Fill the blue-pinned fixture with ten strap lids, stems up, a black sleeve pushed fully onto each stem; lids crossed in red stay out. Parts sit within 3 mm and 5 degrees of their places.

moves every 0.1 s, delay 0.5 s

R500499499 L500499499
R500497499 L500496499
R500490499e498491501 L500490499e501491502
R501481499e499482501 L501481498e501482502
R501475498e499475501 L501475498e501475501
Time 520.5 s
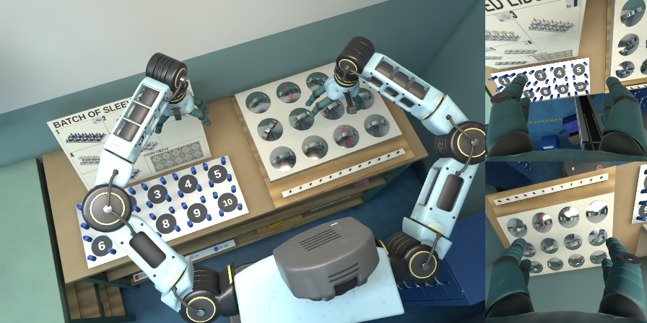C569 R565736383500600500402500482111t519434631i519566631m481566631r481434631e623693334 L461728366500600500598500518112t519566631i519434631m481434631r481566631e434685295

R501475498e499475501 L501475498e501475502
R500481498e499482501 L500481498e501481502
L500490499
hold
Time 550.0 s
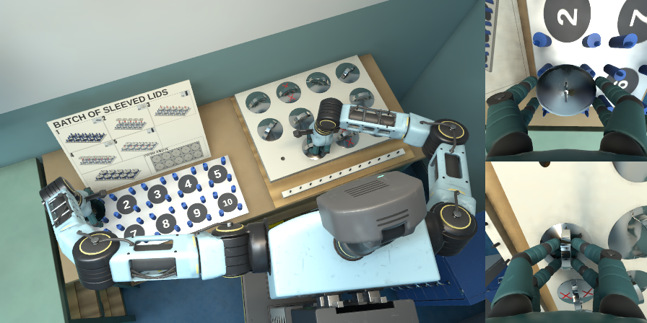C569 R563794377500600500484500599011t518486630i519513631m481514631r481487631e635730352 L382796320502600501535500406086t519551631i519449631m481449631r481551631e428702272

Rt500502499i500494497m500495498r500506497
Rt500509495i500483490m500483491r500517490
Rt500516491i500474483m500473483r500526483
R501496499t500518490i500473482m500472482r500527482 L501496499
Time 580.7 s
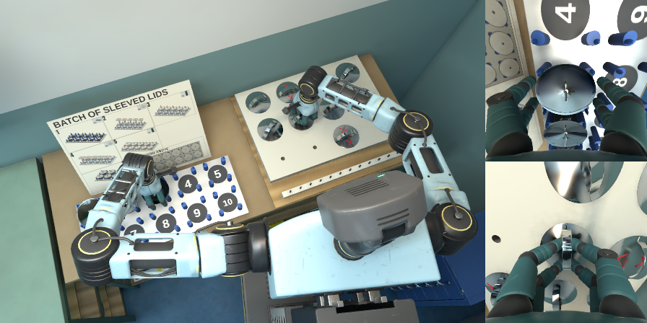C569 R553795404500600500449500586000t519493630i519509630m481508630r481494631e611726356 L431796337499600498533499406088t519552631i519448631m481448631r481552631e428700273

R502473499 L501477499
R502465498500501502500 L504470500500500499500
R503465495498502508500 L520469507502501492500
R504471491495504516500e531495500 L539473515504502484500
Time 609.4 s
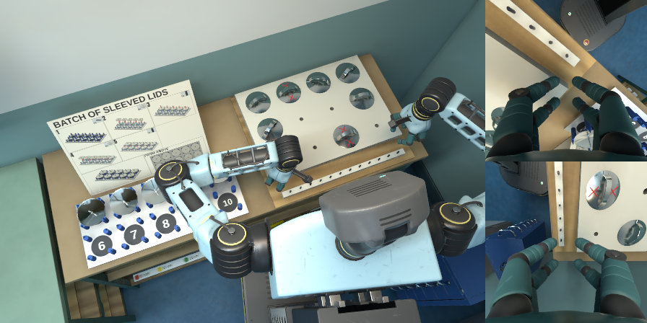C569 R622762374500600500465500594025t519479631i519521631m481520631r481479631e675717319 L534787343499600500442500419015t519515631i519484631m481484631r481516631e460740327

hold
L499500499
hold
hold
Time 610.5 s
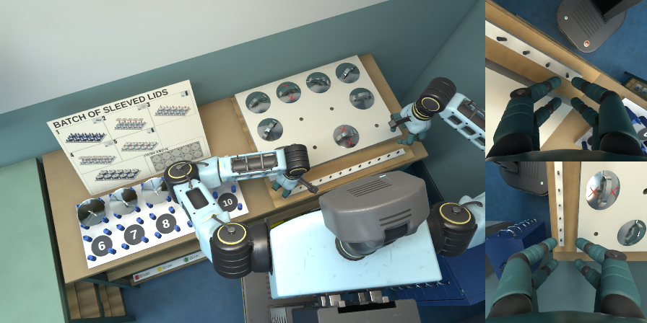C569 R622762374500600500465500594025t519479631i519521631m481520631r481479631e675717319 L537793342500600500437500423014t518515631i519485631m481485631r481515631e462743327

L499514498
hold
L499505499500500500500
hold
hold
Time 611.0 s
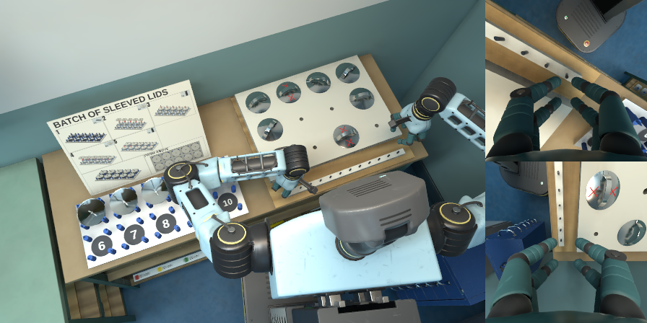C569 R622762374500600500465500594025t519479631i519521631m481520631r481479631e675717319 L537795341500600500437500423014t518515631i519485631m481485631r481515631e462743326

hold
hold
L500500498
hold
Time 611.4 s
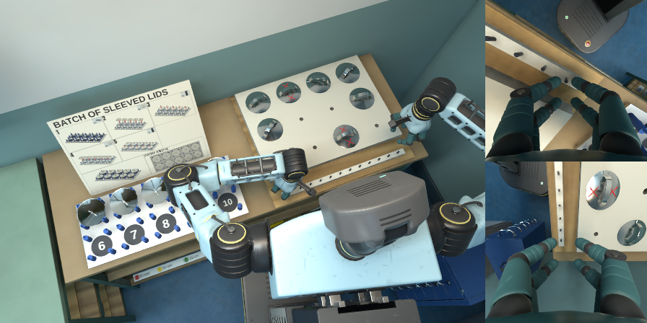C569 R622762374500600500465500594025t519479631i519521631m481520631r481479631e675717319 L537798341500600500437500423014t518515631i519485631m481485631r481515631e462744325

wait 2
Lt501496500i500505500m500505500r500495500
hold
Lt500496500r500494500
Lt500496500i500505500m500505500r500494500
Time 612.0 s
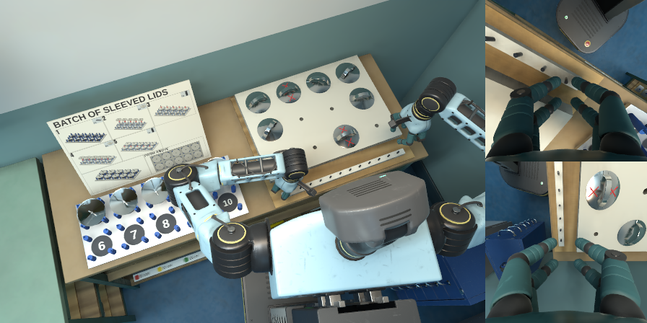C569 R622762374500600500465500594025t519479631i519521631m481520631r481479631e675717319 L537798341500600500437500423014t518515631i519485631m481485631r481515631e462744325

Lt500496500i500505500m500505500r500495500
Lt500495500i500505500r500495500
Lt500499499i500502499m500501499r500498499
Lt500495497i500509495m500507496r500492495
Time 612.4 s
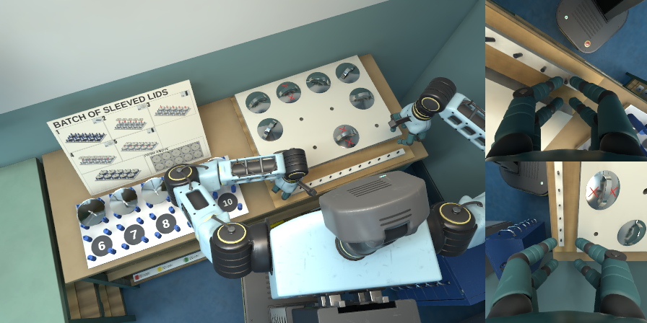C569 R622762374500600500465500594025t519479631i519521631m481520631r481479631e675717319 L537798341500600500437500423006t519511631i519489631m481489631r481511631e462744325

Lt500490495i500516492m500514493r500485492
Lt500488494i500520490m500518491r500482490
Lm500517491
Li500518490
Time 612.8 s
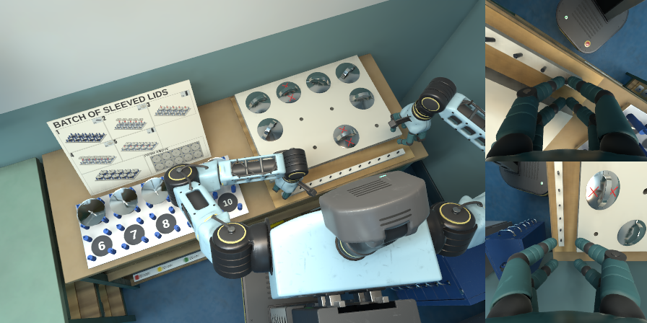C569 R622762374500600500465500594025t519479631i519521631m481520631r481479631e675717319 L537798341500600500437500423002t519509632i519491632m481492631r481507632e462744325

hold
hold
L499496499
L499491499
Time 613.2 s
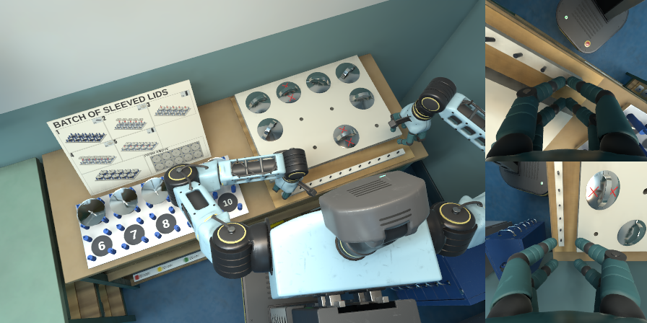C569 R622762374500600500465500594025t519479631i519521631m481520631r481479631e675717319 L537798341500600500437500423000t519508630i519492631m481494630r481505630e462744325

L499483499e499491506
L497475500
L484468504
L468465510
L447473517
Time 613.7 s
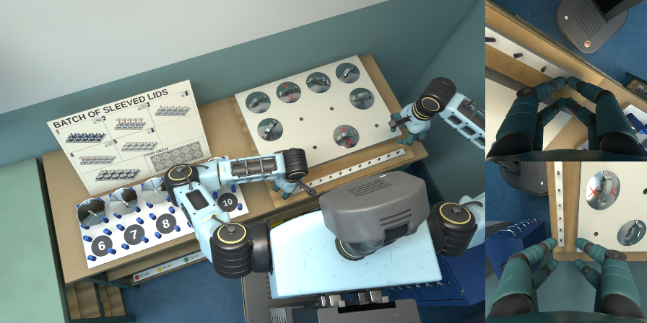C569 R622762374500600500465500594025t519479631i519521631m481520631r481479631e675717319 L537797341500600500437500423000t519508630i519492631m481494630r481505630e462744325

L432484522
L422493524
L417496524
L416497520
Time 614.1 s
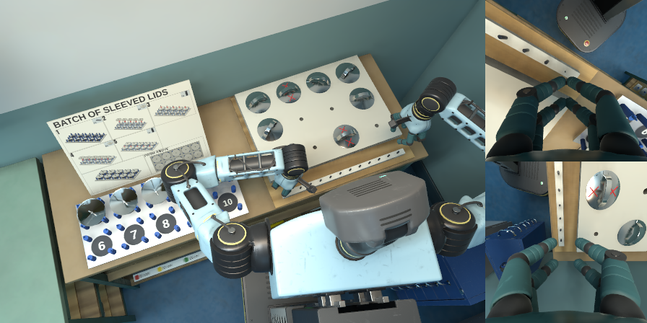C569 R622762374500600500465500594025t519479631i519521631m481520631r481479631e675717319 L533788342500600500437501423000t519508630i519492631m481494630r481505630e458739326

L415498515
L414498506
L413498499
L414498491
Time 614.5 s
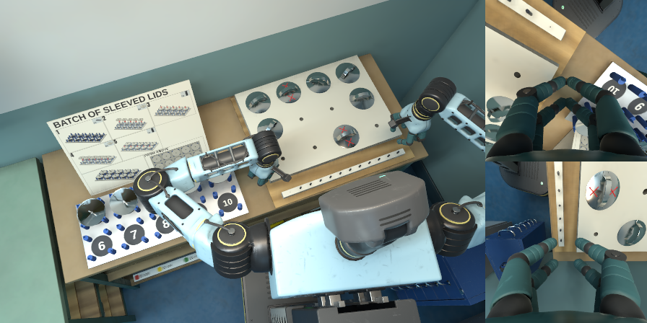C569 R622762374500600500465500594025t519479631i519521631m481520631r481479631e675717319 L511784350501600500437501423000t519508630i519492631m481494630r481505630e442731314

L415498485
L416499479
L416499476
L417499473
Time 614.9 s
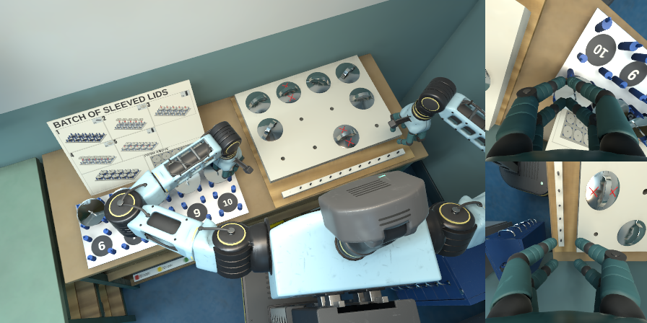C569 R622762374500600500465500594025t519479631i519521631m481520631r481479631e675717319 L483784353501600500437501423000t519508630i519492631m481494630r481505630e432722297

L417498473
L418498472e504479467
L417498473
L418498473
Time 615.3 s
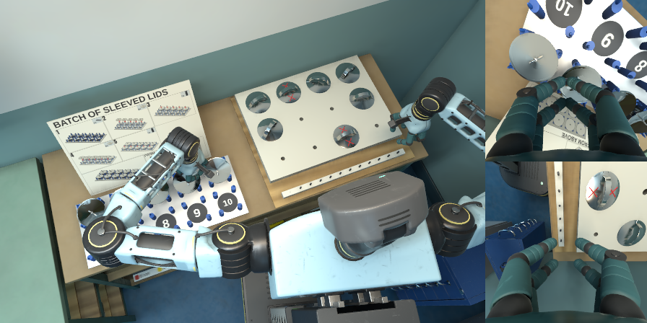C569 R622762374500600500465500594025t519479631i519521631m481520631r481479631e675717319 L456784348501600500437501423000t519508630i519492631m481494630r481505630e428711279

L418499472
L418499472
L418499472
L419499473
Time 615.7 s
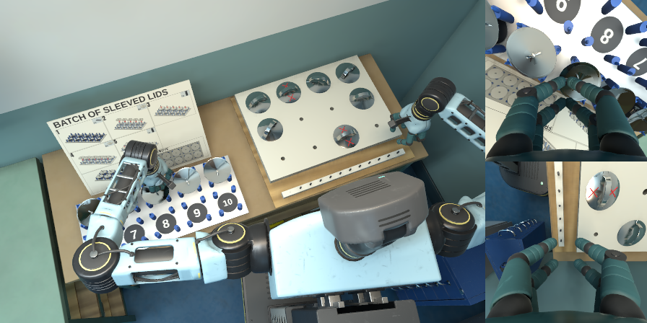C569 R622762374500600500465500594025t519479631i519521631m481520631r481479631e675717320 L430783340501600500437501423000t519508630i519492631m481494630r481505630e429703267

L422500474
L435504478
L452508483
L472508490
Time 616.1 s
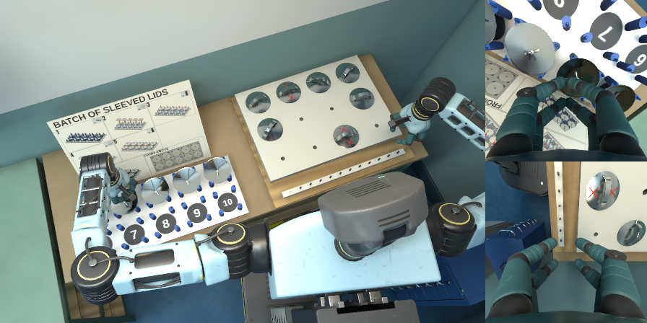C569 R622762374500600500465500594025t519479631i519521631m481520631r481479631e675717320 L404783331501600500437501423000t519508630i519492631m481494630r481505630e430701264

hold
hold
hold
hold
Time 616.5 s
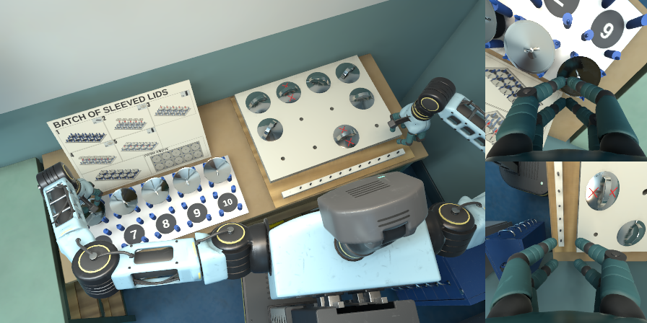C569 R622762374500600500465500594025t519479631i519521631m481520631r481479631e675717320 L381784324502600500437501423000t519508630i519492631m481494630r481505630e428705269

hold
hold
hold
L503499500
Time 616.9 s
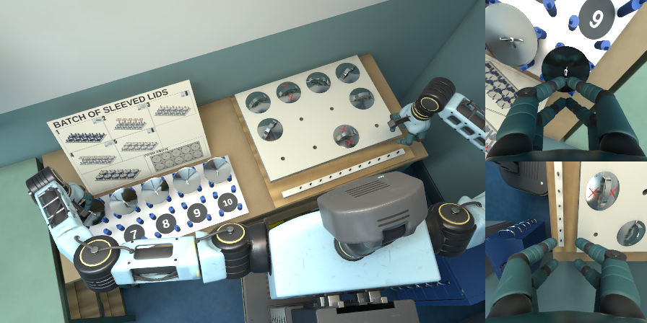C569 R622762374500600500465500594025t519479631i519521631m481520631r481479631e675717320 L378785322501600500437501423000t519508630i519492631m481494630r481505630e428706270

hold
hold
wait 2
L501502498
L502505498
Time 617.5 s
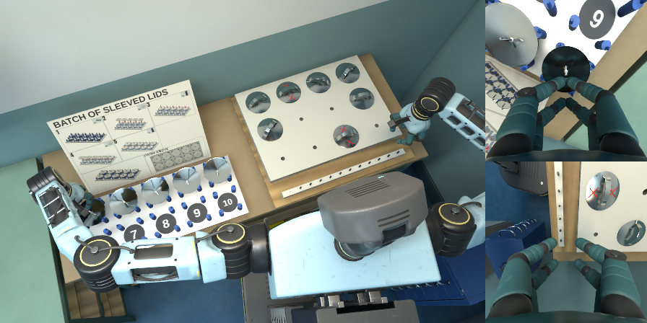C569 R622762374500600500465500594025t519479631i519521631m481520631r481479631e675717320 L378785323500600500437500423000t519508630i519492631m481494630r481505630e428706270

L502508498
L502508499
L501506499
hold
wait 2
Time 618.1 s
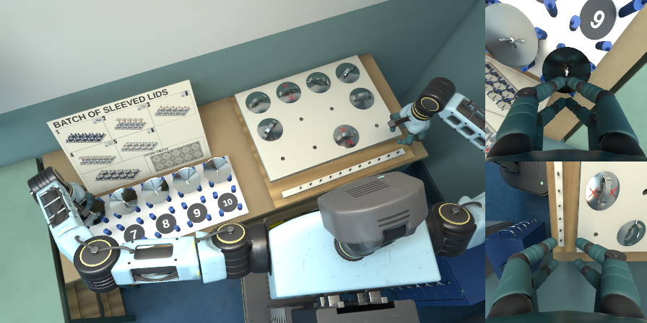C569 R622762374500600500465500594025t519479631i519521631m481520631r481479631e675717320 L378786323500600500437500423000t519508630i519492631m481494630r481505630e428706270

hold
L501502499t500483491i500528482m500525484r500474483
L501505499t500478488i500534475m500532477r500468476
L501507499t500478487i500535474m500533476r500467475
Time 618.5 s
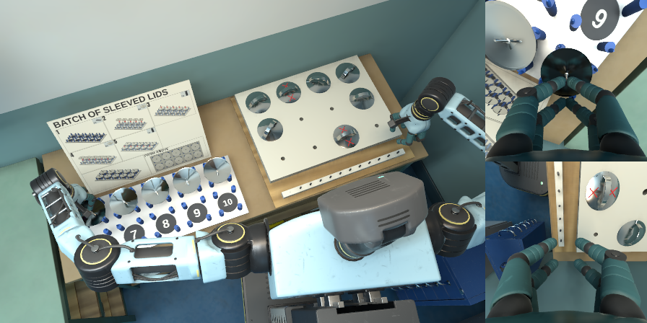C569 R622762374500600500465500594025t519479631i519521631m481520631r481479631e675717320 L378789322500600500437500423000t519508630i519492631m481494630r481505630e428706271

L501507499
L500507500
L500508500
L500508500
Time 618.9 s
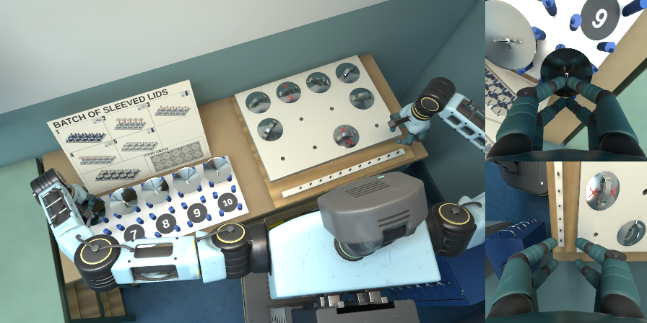C569 R622762374500600500465500594025t519479631i519521631m481520631r481479631e675717320 L378789322500600500437500423000t519508630i519493630m481494630r481504630e428707271

L500508500
L500508500
hold
hold
